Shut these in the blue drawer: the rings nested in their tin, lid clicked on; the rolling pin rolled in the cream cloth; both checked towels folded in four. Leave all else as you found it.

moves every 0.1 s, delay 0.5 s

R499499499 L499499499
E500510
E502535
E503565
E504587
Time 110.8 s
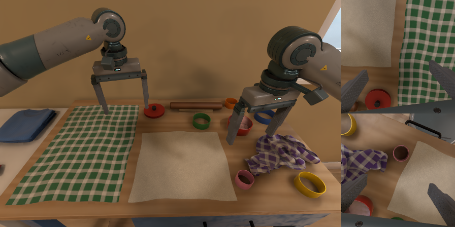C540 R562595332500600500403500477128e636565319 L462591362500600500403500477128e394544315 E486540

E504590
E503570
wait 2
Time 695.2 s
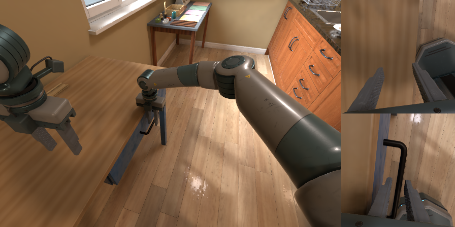C546 R478662387500600500595500470026e547564346 L430596308492600502599509487060e355522284 E494546

R502466498
R503463497
R504460496
R506460494
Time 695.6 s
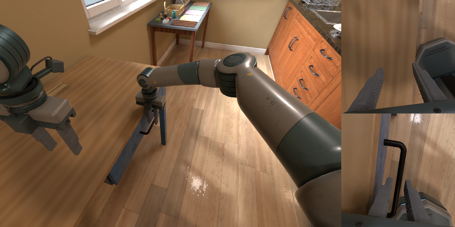C546 R479659387500600500595500470026e548563346 L430596308492600502599509487060e355522284 E494546

R509460492
R510461489
R513463485
R514465483499500500503
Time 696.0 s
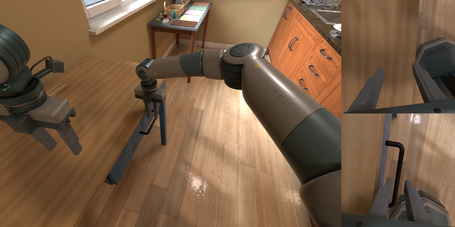C546 R479649387500600501595500470026e550557346 L430596308492600502599509487060e355522284 E494546

R516467480
R517468478499500500505
R518470476e522476496
R518471475500500500505
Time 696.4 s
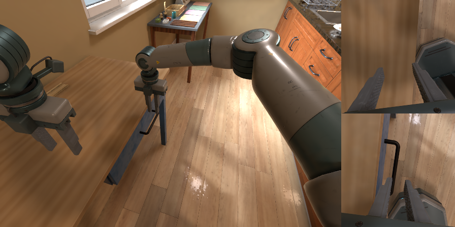C546 R482634384500600501595500470026e556546346 L430596308492600502599508487060e355522284 E494546

R519472475
R519473474499500500505
R520474473
R520475472499500500504
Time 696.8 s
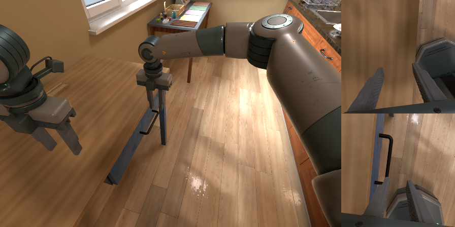C546 R487624377500600500595500470034e564538345 L430596308492600502599508487060e355522284 E494546

R521476472
R522477471500500499505
R522479471
R522480471499500500504
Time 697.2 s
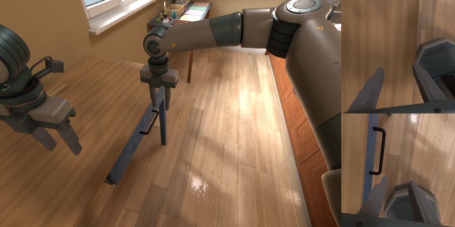C546 R492616369500600501595501470044e572531343 L430596308492600502599508487060e354522284 E494546

R520482472499500500500
R519483474
R516486478
R513489482499500500503
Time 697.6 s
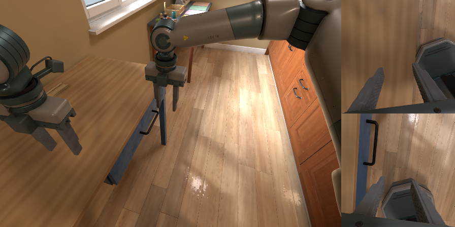C546 R498609362500600501595500470053e578526341 L430596308492600502599508487060e354522284 E494546

R510492487
R507494490
hold
hold
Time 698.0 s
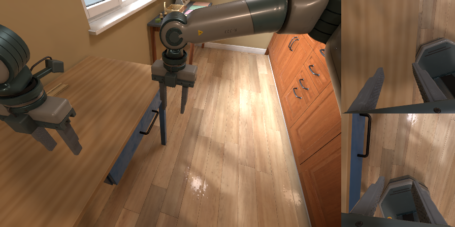C546 R505603352500600501595500470057e587521337 L430596308492600502599508487060e354523284 E494546

hold
hold
hold
hold
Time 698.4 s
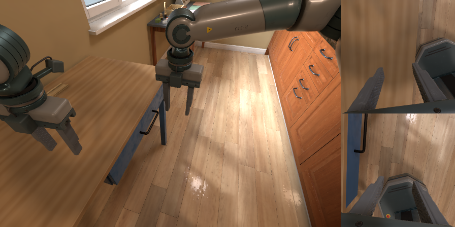C546 R507601349500600500595500470060e590520336 L430596308492600502599509487060e354523284 E494546

hold
hold
hold
hold
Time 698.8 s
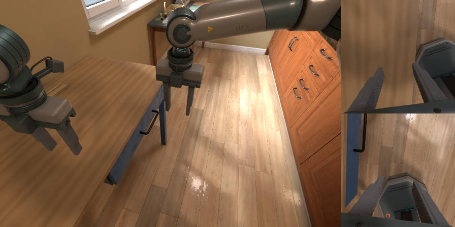C546 R507601349500600500595500470060e590520336 L430596308492600502599509487060e354523284 E494546

hold
hold
hold
hold
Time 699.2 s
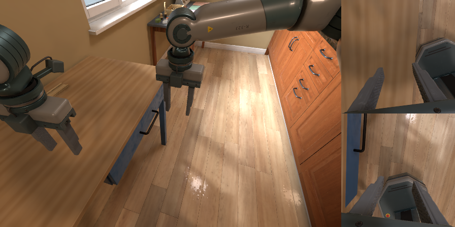C546 R507601349500600500595500470060e590520336 L430596308492600502599509487060e354522284 E494546

done
